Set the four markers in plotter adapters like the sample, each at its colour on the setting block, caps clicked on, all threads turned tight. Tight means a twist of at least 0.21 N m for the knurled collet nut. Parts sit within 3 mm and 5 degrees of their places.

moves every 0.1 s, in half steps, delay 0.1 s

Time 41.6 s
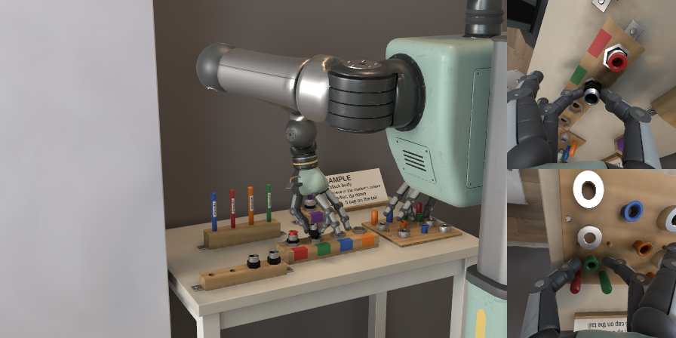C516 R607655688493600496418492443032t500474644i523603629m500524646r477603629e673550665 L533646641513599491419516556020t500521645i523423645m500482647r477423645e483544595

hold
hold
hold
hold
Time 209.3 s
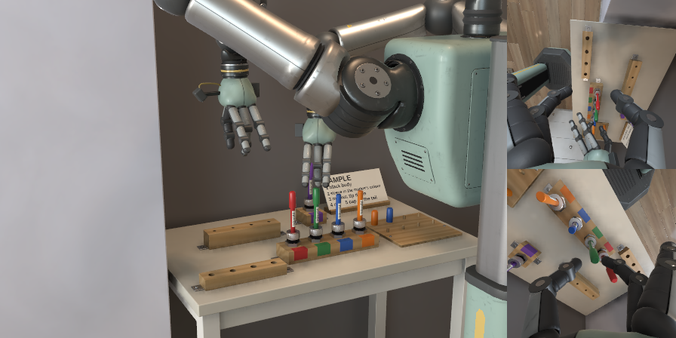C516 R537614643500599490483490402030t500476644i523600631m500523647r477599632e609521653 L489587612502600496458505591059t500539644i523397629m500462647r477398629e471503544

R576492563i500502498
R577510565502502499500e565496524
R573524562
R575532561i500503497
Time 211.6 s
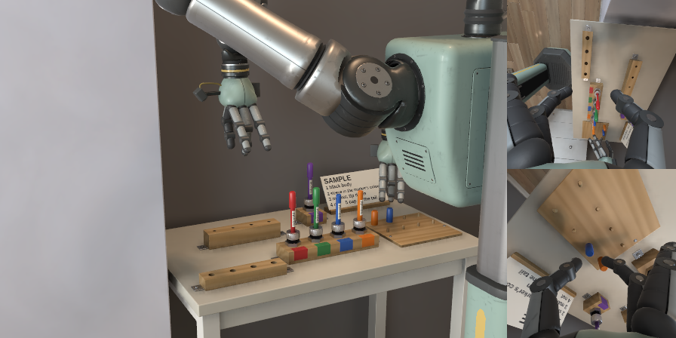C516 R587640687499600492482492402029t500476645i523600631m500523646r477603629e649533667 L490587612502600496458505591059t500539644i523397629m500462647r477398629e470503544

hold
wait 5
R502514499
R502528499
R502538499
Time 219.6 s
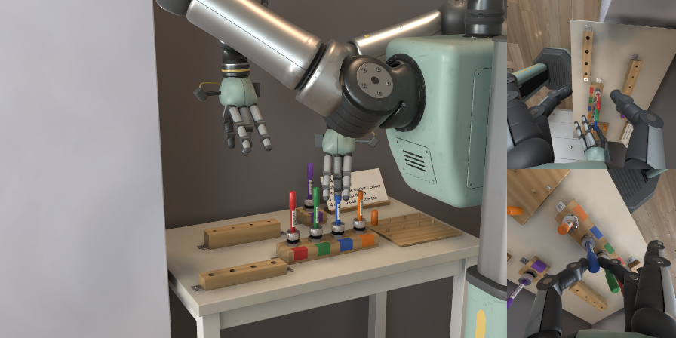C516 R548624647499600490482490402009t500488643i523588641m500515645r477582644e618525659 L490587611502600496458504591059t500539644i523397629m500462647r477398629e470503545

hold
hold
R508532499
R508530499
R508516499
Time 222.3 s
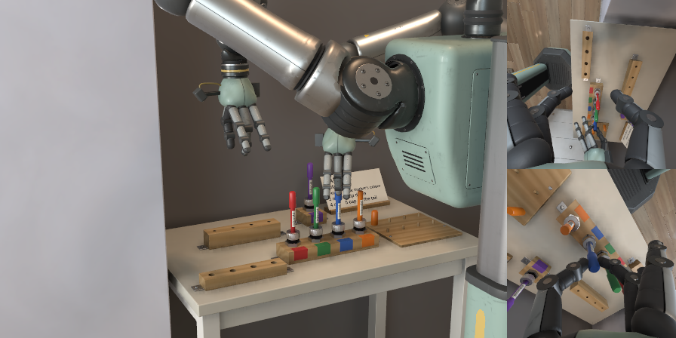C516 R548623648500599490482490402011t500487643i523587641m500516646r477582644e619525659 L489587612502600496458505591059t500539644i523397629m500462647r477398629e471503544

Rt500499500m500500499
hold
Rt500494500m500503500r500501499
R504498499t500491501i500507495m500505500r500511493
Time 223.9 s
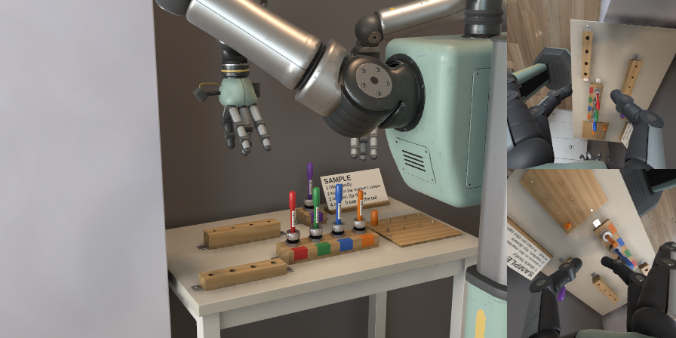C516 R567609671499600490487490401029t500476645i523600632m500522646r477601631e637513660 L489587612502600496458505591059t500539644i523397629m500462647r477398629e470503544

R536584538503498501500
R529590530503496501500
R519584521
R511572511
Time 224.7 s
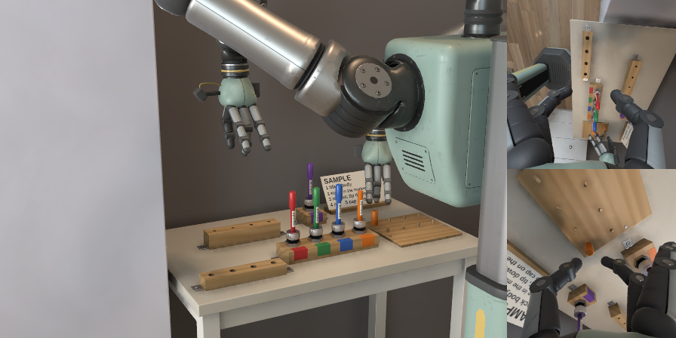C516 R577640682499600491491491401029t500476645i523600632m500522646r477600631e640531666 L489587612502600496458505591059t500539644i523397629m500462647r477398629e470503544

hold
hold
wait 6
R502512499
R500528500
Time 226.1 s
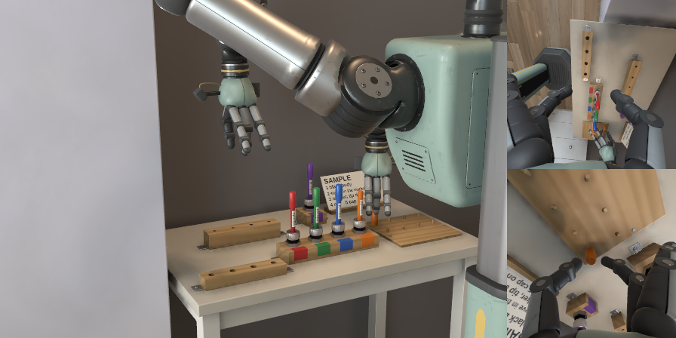C516 R577648683499600492491492401029t500476645i523600632m500522646r477600631e638537667 L489587612502600496458505591059t500539644i523397629m500462647r477398629e470503544

R502510499
hold
hold
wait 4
Rt500503500i500503497m500497500r500503498
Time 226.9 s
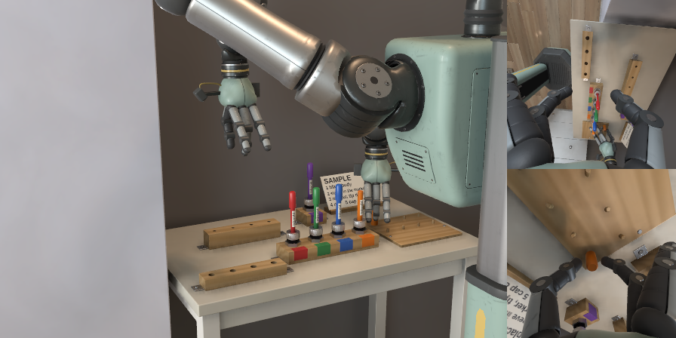C516 R576652683499600492491492401029t500476645i523600632m500522646r477600631e637539667 L489587612502600496458505591059t500539644i523397629m500462647r477398629e470503544

R501498497500502500500t500504500m500496500
Rt500504500
Rt500504500m500496500
Rt500504500m500496500
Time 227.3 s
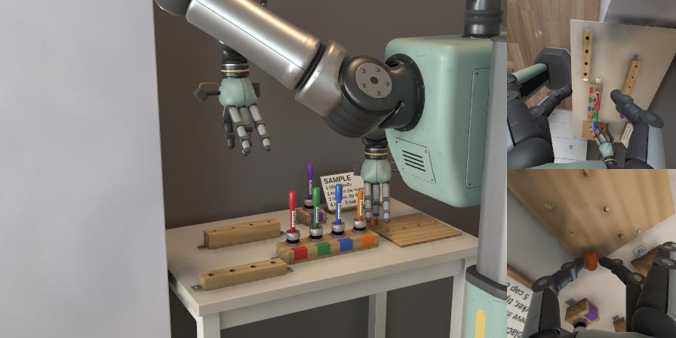C516 R576652682499600492490492401022t500480645i523599632m500519646r477602629e637539667 L489587612502600496458505591059t500539644i523397629m500462647r477398629e470503544

Rt500504500m500496500
Rt500504500m500496500
R502496499t500502500m500496500
R502480499t500510496i500502498m500484493r500498502
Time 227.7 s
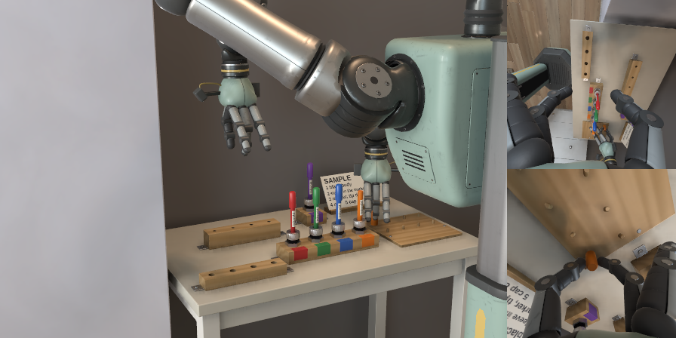C516 R576652682499600492490492401015t500483645i523599633m500516647r477603629e637539667 L489587612502600496458505591059t500539644i523397629m500462647r477398629e470503544

R502458499t500522489i500499500m500467481r500494505
R501436497t500531482i500497503m500457469
R500422496500502500500i500495504m500459471r500494505
R499414492i500496503m500458471r500494505e509448490
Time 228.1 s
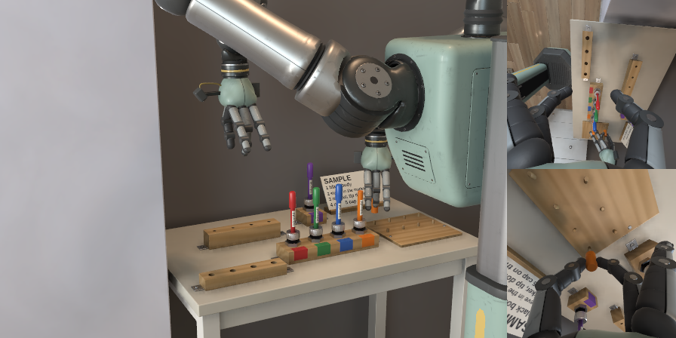C516 R576641682499600492490492401011t500485644i523595636m500513645r477598633e639534666 L489587612502600496458505591059t500539644i523397629m500462647r477398629e470503544

R497410486500504500500i500495503r500493505e506446487
R492410479r500493505e503450486
R486414469498504501500i500497502r500494504e501456485
R480424454i500494503r500494504
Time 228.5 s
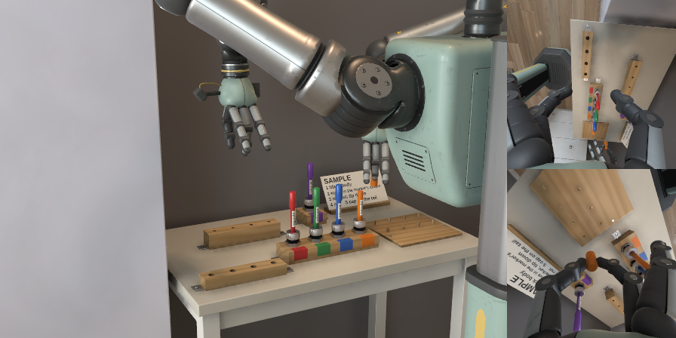C516 R575622679499600493487493401011t500485644i523589639m500513645r477590639e642522664 L489587612502600496458505591059t500539644i523397629m500462647r477398629e470503544

R474438439499504498500
R468460429
R464480424500502500500i500495503
R467494431i500494503
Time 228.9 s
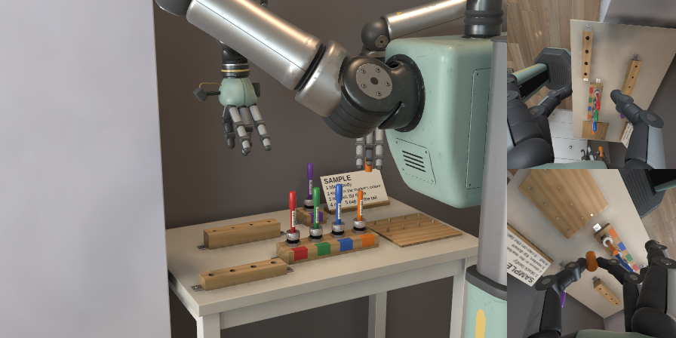C516 R568610665499600492485492401011t500485644i523584642m500513645r477585642e640515661 L489587612502600496458505591059t500539644i523397629m500462647r477398629e471503544

R474500444498502501500
R485502461i500498501
R492502473500502500500i500498500
R499502486
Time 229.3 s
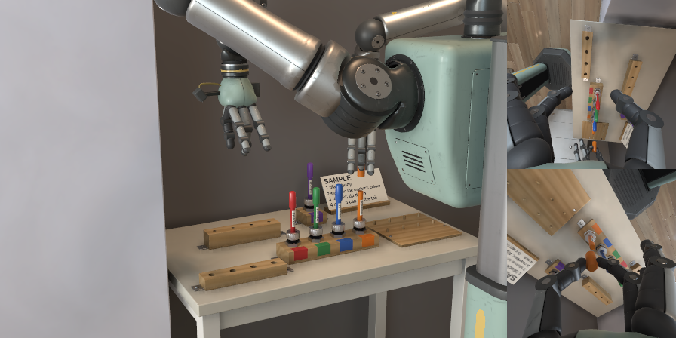C516 R563610654499600492484492402011t500485644i523579645m500513645r477585642e635515660 L489587612502600496458505591059t500539644i523397629m500462647r477398629e471503544

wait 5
R502498499
hold
hold
R502516499
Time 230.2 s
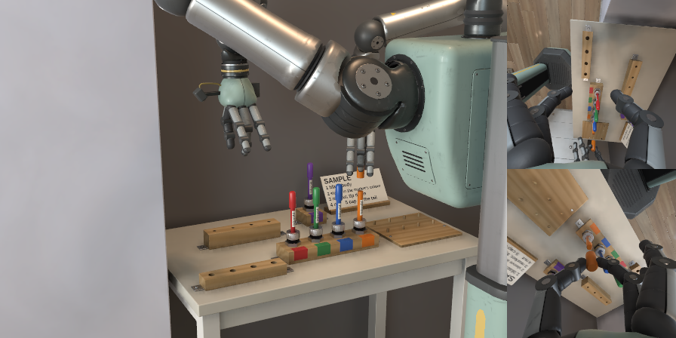C516 R562611653499600492483492402011t500485644i523577645m500513645r477585642e634515660 L489587612502600496458505591059t500539644i523397629m500462647r477398629e471503544

R502534499498500501500
R502538499e490518506
R504532500
R504524499
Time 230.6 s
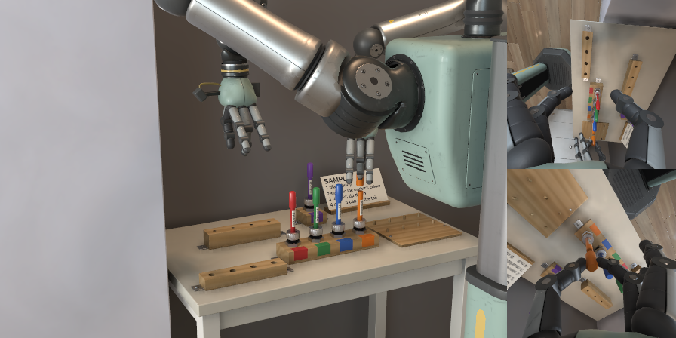C516 R562616654499600491483491402011t500485644i523577645m500513645r477585642e633518661 L489587612502600496458505591059t500539644i523397629m500462647r477398629e470503544

R504518499500500500500
R504510499
hold
hold
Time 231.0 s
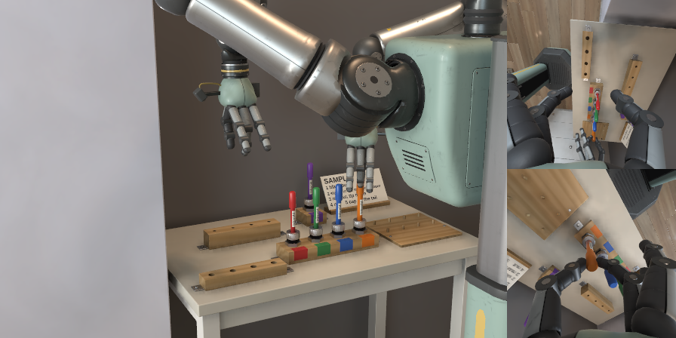C516 R562621654499600491483491402011t500485644i523577645m500513645r477585642e632521662 L489587612502600496458505591059t500539644i523397629m500462647r477398629e470503544

hold
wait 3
R503506497
R503516497
R504522499
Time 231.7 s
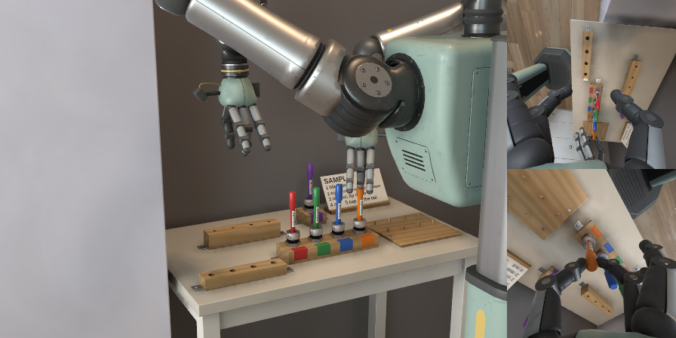C516 R562622653499600491483491402011t500485644i523577645m500513645r477585642e632521662 L489587612502600496458505591059t500539644i523397629m500462647r477398629e470503544

R504522499
R506530498
R504536499
hold
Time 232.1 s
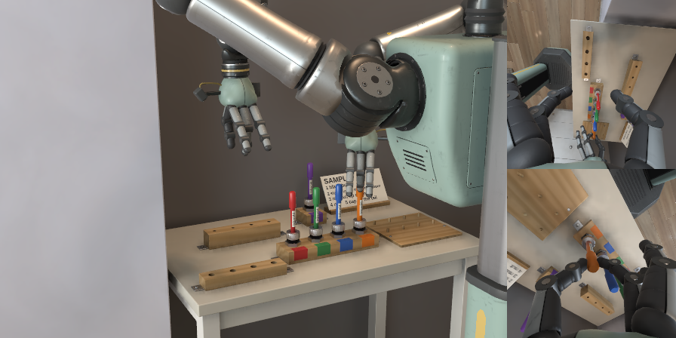C516 R562624653498600492483491402010t500487642i523577645m500515645r477585642e632523662 L490587611502600496458504591059t500539644i523397629m500462647r477398629e470502545

R506534500
hold
Rt500525487
R507528497
R507516497
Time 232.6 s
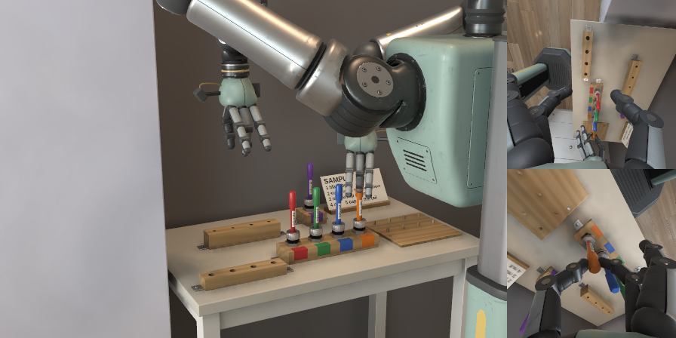C516 R562624653498600491483491402010t500489641i523577645m500516645r477585642e632523662 L490587612502600496458504591059t500539644i523397629m500462647r477398629e470503545

R507502497
R506492498
R504484499
R503484497t500527485
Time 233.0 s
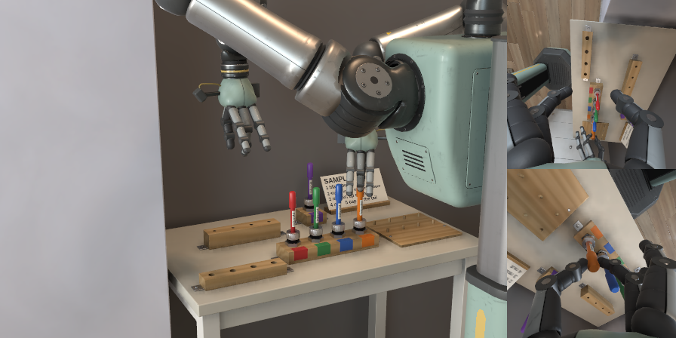C516 R562623654499600491483491402011t500487642i523577645m500515645r477585642e632522662 L489588612502600496458505591059t500539644i523397629m500462647r477398629e471503545

hold
hold
hold
hold
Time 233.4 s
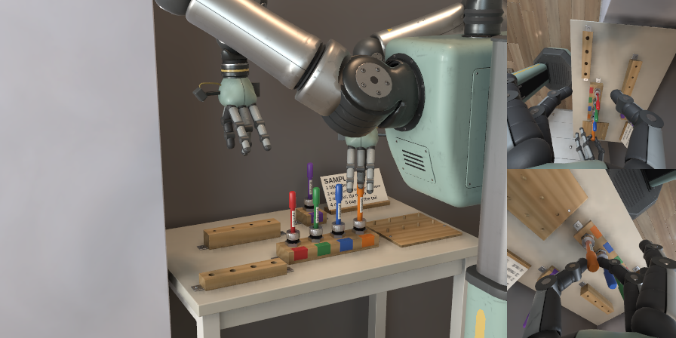C516 R562621653499600491483491402011t500487643i523577645m500515646r477585642e632521662 L489587612502600496458504591059t500539644i523397629m500462647r477398629e470503544

hold
R504498499
hold
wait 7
R502504499
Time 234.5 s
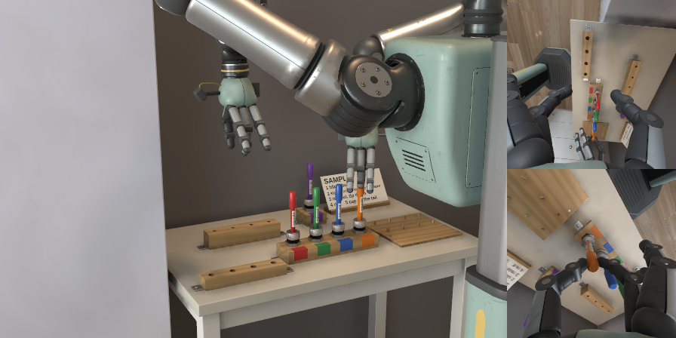C516 R562621653499600491483491402011t500487643i523577645m500515646r477585642e633521662 L489587612502600496458505591059t500539644i523397629m500462647r477398629e470503544

R502510499
R503512501
R503510501
R502506499
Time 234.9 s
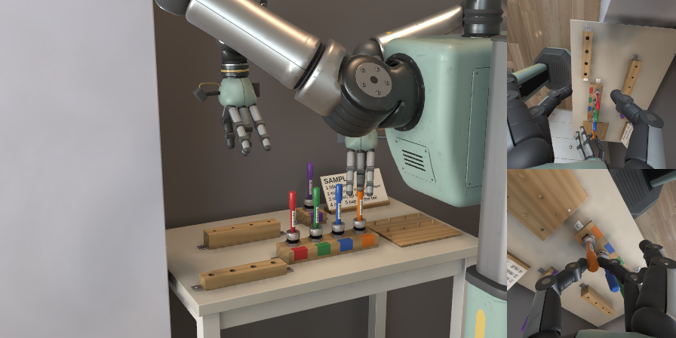C516 R562623654499600491483491402011t500487643i523577645m500515645r477585642e632522662 L489587612502600496458505591059t500539644i523397629m500462647r477398629e470503544

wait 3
Rt500515494m500475489
Rt500499500m500499500
Rm500500501
Rt500499500m500500499
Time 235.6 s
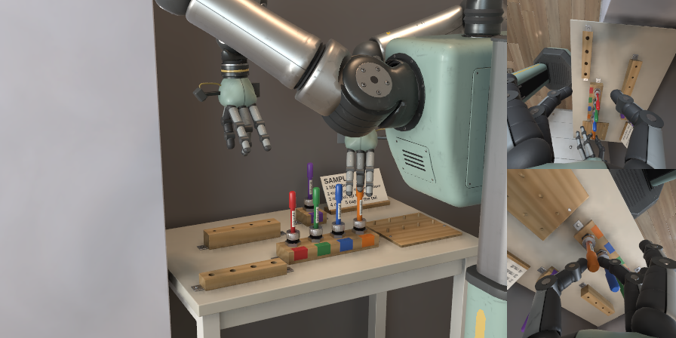C516 R562623654499600491483491402013t500486643i523577645m500516646r477585642e632523662 L489587612502600496458505591059t500539644i523397629m500462647r477398629e470503544

Rt500499500m500500499
Rt500499500i500502499m500500499r500501499
Rt500494501i500505498m500504500r500503498
R504498499t500487501i500515493m500509500r500510493
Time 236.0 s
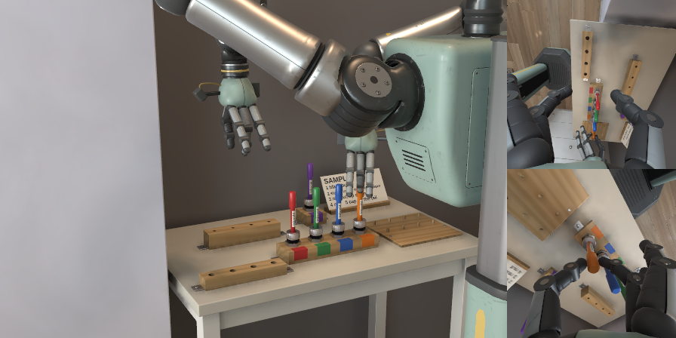C516 R562624654499600491483491402016t500484643i523578644m500518646r477585642e632523662 L489587612502600496458505591059t500539644i523397629m500462647r477398629e470503544

R502488499t500483501i500515492m500513500r500511492
R502474499500498500500t500484501i500515490m500513500r500511492
R508456499500488500500t500486501i500510492m500512501r500509493e505468490
R514442499503478501500i500509493m500509501r500507495
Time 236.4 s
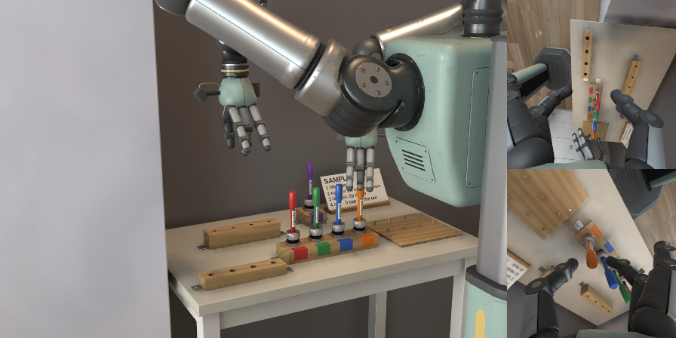C516 R562620654499600491485491402045t500468644i523595636m500531646r477597634e632522662 L489587612502600496458505591059t500539644i523397629m500462647r477398629e470503544

R525434499503472501500i500506495
R534430500503468501500t500497500r500502498
R541432501502466499500t500498500
R546436502500466500500i500501499r500502498
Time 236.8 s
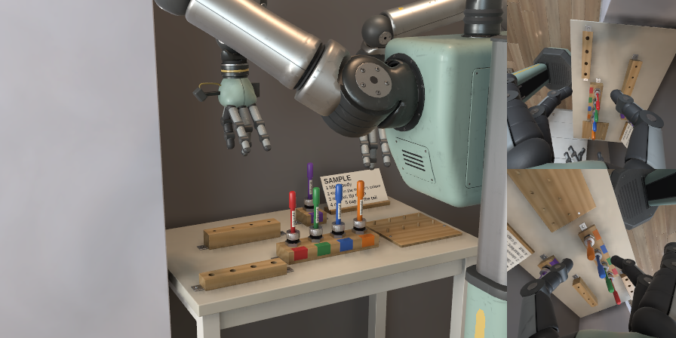C516 R568606654500600493507493400059t500461645i523602630m500538647r477601631e638511659 L489587612502600496458505591059t500539644i523397629m500462647r477398629e470503544

R548438501500468500500r500503497
R549440500503468501500e544458476
R545450500503472501500e538462477
R536460499502478499500e529466476
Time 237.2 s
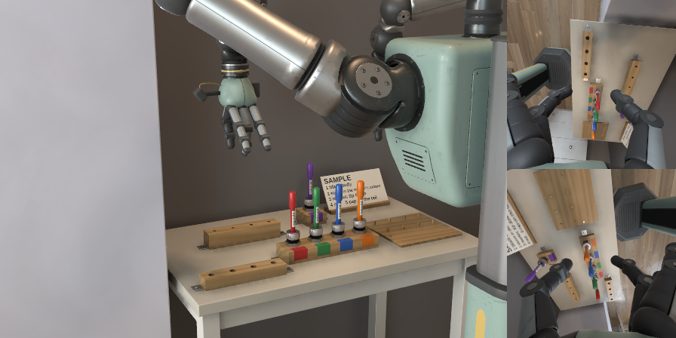C516 R578593654501600495532495405060t500461645i523602629m500538647r477600631e649502655 L489587612502600496458505591059t500539644i523397629m500462647r477398629e470503544

R525472499500484500500e515470477
R517480500500490500500e511478483
Re501488491
R504496500500498500500
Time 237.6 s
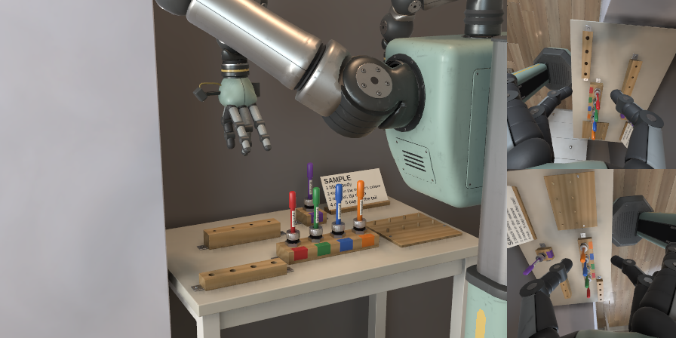C516 R583587655501600496541495409060t500461645i523602629m500538647r477600631e654496650 L489587612502600496458505591059t500539644i523397629m500462647r477398629e471503544

hold
hold
R501500497
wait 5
B493501500
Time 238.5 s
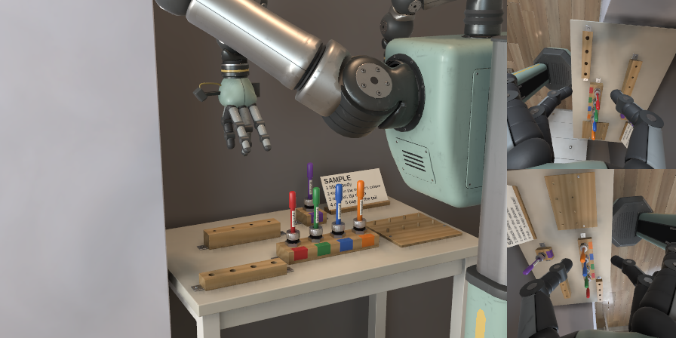C516 R583587655502600496542495409060t500461645i523602629m500538647r477600631e654495650 L489587612502600496458505591059t500539644i523397629m500462647r477398629e471503544

B481504500
B467506500
B456509500
B447510500
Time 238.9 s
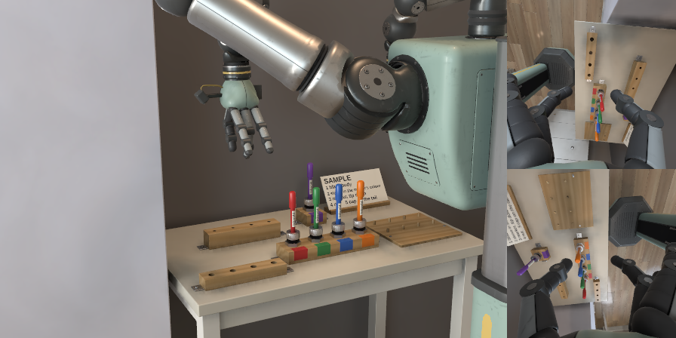C516 R584588648502600495542495409060t500461645i523602629m500538647r477600632e657495642 L491588606502600495458505591059t500539644i523397629m500462647r477398629e472503536

B443511499
B441512499
R501502504 B445511500
B453509500
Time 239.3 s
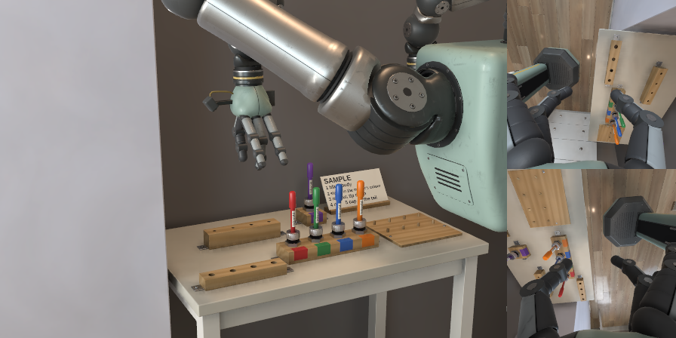C516 R591587622502600496542495409060t500461645i523602629m500538647r477600632e662495617 L498587580502600496458504591059t500539644i523397629m500462647r477398629e478503512

B462508500
B473506500
B487502500
hold
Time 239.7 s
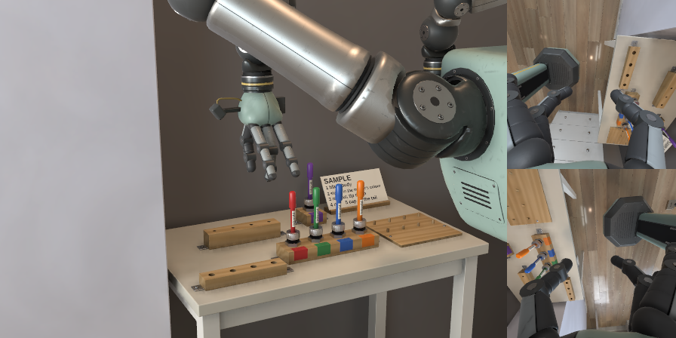C516 R595587604502600496542496409060t500461645i523602629m500538647r477600632e666495599 L501587561502600496458504591059t500539644i523397629m500462647r477398629e483503495

hold
hold
hold
hold
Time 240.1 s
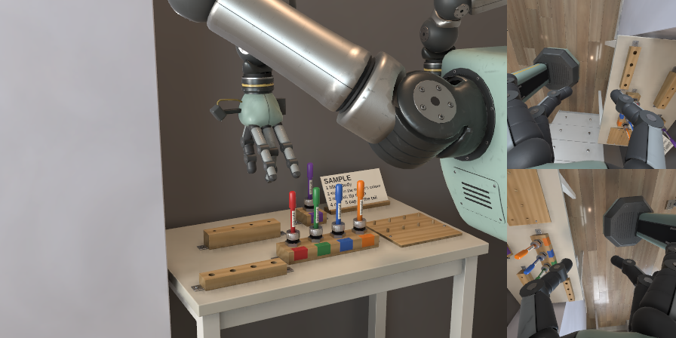C516 R595588606502600495542495409060t500461645i523602629m500538647r477600632e666495600 L501588563502600495458505591059t500539644i523397629m500462647r477398629e483503495

hold
hold
hold
hold
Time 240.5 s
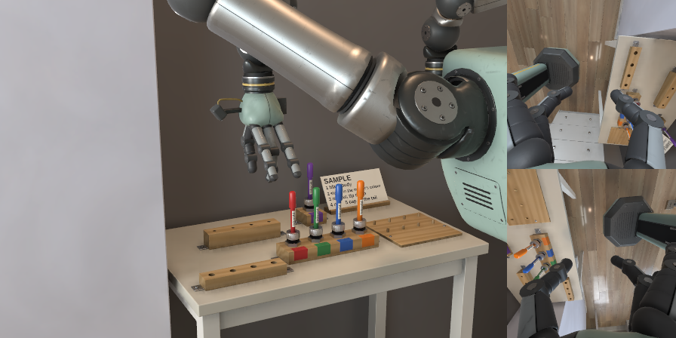C516 R595587604502600496542495409060t500461645i523602629m500538647r477600632e667495599 L502587562502600496458504591059t500539644i523397629m500462647r477398629e483503495

R498504501504494499500t500501500m500499500r500503498
R493510503509488496500t500504500m500496500
R487516505513480495500t500508500m500492500
R482520509518474495500t500510500m500489500
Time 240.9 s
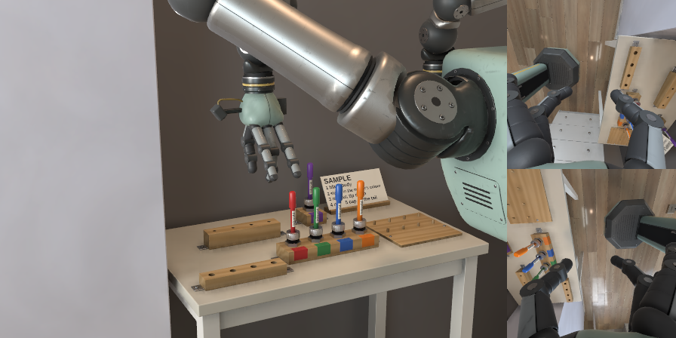C516 R594589606504600500547498412056t500462645i523602629m500536647r477602630e662494599 L502587562502600496458505591059t500539644i523397629m500462647r477398629e483503495

R479524512519470495500t500505500i500499501m500493499r500499500
R478526511521470492500t500515496i500496503m500477493r500496504
R478526511521470492500t500502500i500501500m500498500r500501499
R480524510519472495500t500503500i500501499m500497500r500501499
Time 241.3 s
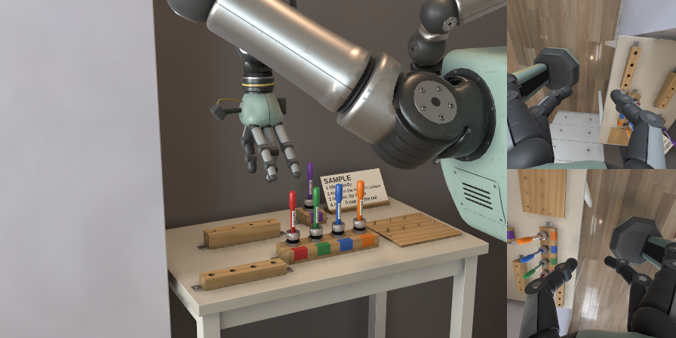C516 R589594608507599514564506423036t500470644i523601630m500524645r477601630e654493598 L502587562502600496458505591059t500539644i523397629m500462647r477398629e483503495

R483524511519470495500t500498502m500508503r500501499
R483526511521470494500t500499501r500504497
R481526512521470494500r500504496e449502485
R481526512521470494500r500502498
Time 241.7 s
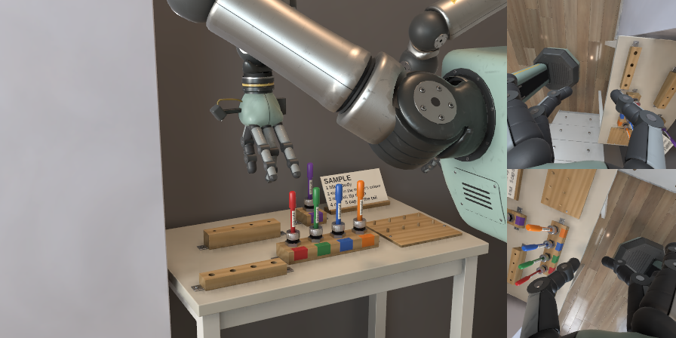C516 R584601612507595532581513444035t500472645i523602629m500525647r477601630e641494595 L502587562502600496458505591059t500539644i523397629m500462647r477398629e483503495

R479526512521470494500r500501499
R481526512521470492500
R483526511519470493500
R481526512519470495500
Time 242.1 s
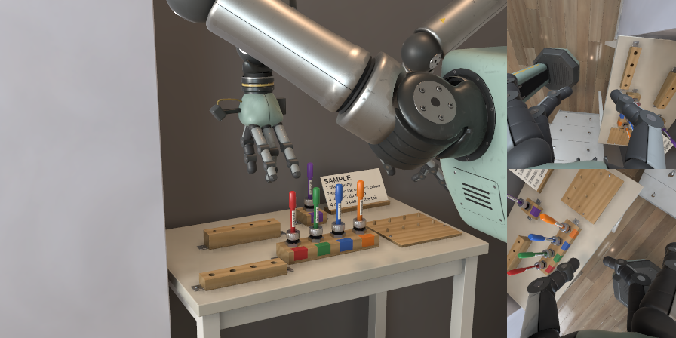C516 R579606615504589545592515463036t500472645i523602629m500526647r477603629e633495593 L501587562502600496458505591059t500539644i523397629m500462647r477398629e483503495

R481526512521470494500
R481526512521470494500
R481526512521470492500
R482526514521470492500e467530502
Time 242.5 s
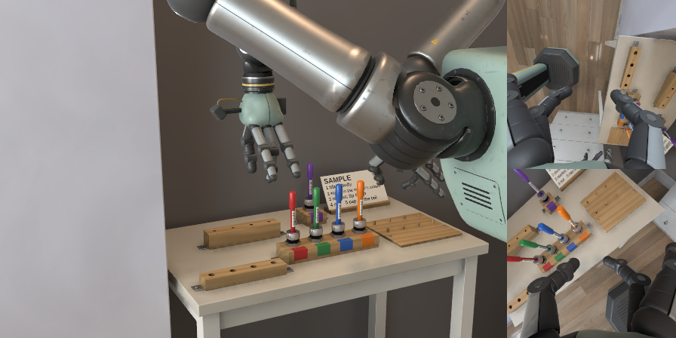C516 R574613618495580560599513491036t500472645i523602629m500526647r477603629e622500590 L502587562502600496458505591059t500539644i523397629m500462647r477398629e483503495

R484526513519470495500e475540514
R484526513519470495500e477540513
R485526510521470494500e481544518
R487522510521470494500e489546521
